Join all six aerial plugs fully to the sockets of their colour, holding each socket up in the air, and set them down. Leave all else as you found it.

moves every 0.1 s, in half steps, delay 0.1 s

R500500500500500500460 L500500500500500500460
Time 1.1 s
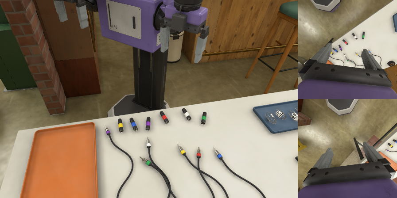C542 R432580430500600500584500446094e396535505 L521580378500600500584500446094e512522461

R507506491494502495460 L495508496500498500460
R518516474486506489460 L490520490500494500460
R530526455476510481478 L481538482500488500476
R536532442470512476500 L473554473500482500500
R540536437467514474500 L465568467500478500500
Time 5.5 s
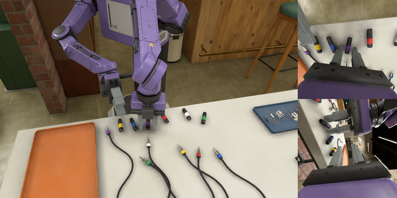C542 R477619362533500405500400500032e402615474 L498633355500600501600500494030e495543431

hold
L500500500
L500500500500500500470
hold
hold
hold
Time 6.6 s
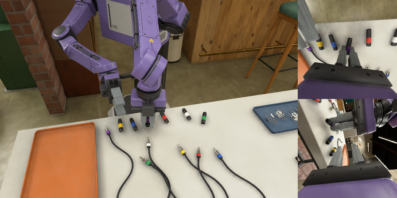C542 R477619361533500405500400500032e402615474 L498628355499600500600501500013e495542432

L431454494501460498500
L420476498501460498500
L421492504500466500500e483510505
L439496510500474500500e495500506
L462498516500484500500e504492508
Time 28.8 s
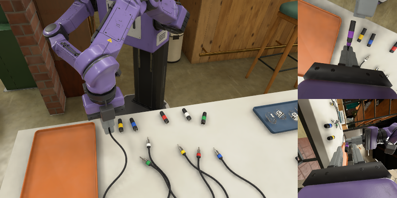C542 R466618365540500408500400501031e390615480 L470622342500600501593500538004e493555421

R614500529 L505554491
R611500527500496500500 L501542498
R597500523500496500500 L500528500
R573500517
R545500510 L500504500500500500519
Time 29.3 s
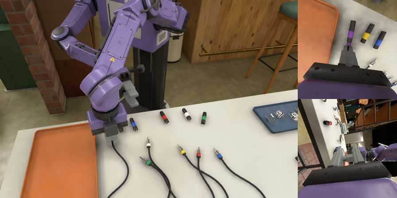C542 R490619372543500410500400501031e401616475 L471632340500600501593500536004e493559419

R523500506
R512500504 L500490503
L502470504
L513452513498500499506
L535446533
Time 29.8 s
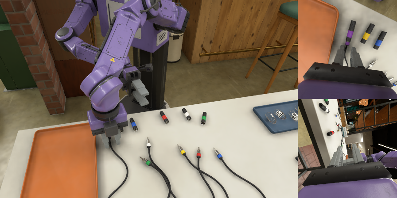C542 R496619373544500410500400500031e405616474 L471631340500600501593500536023e493559419

L557458553498502499500e500428558
L572476567e501428567
L569494565e501442560
L554502551e503458541
L536504531e503476525
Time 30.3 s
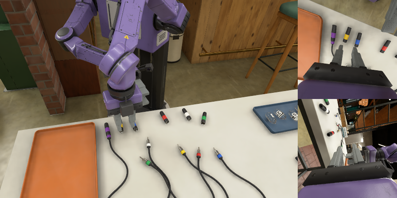C542 R496619374544500410500400501031e405616474 L483624350500600499593500535029e493545430

L521502519
hold
R500498500
L502500501
hold
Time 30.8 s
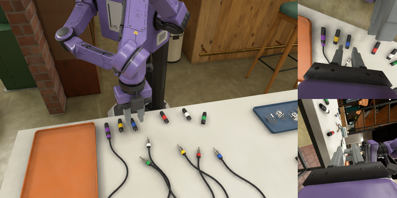C542 R496619373544500410500400501031e405616474 L488624355500600500594500535029e494541434

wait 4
L500518500
L500536500500500503500
L500546500
L500542500
L500530500
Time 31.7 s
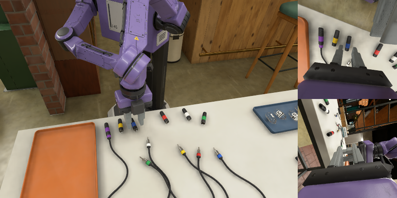C542 R496619373544500410500400500031e405616474 L488629355500600500593500536029e494543432

L500520500
L500510500
hold
hold
L500500500498500499471
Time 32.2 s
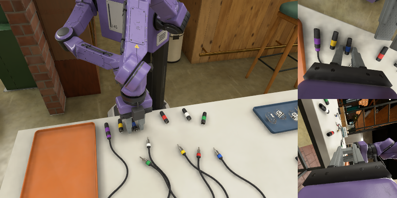C542 R496619373544500410500400500031e405616474 L488634355499600500593501535029e493544431

hold
hold
hold
L500496500
L501480498500498500500
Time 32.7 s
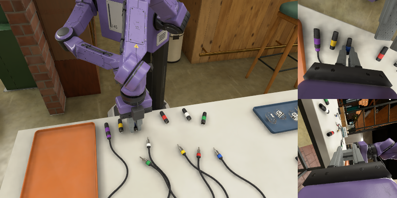C542 R496619373544500410500400501031e405616474 L488634355500600500594500535013e493544431

R501500498 L506458499500496500500
R510500485500498500500 L524436501500494500500
R518498468 L545426508502490501500
R521498461 L569442516502490501500e524466524
R519500466503500500500 L580468525503490500500
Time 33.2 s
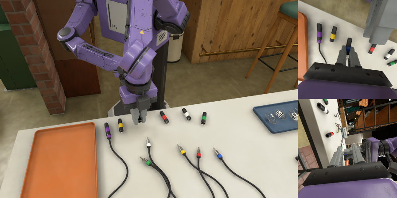C542 R498618370545500411500400501031e408616473 L493623355499600499592501540013e496540434

R513500477 L560488530501492498500
R506498487 L533496529
R502498494 L510498523
L502498514
L499498507
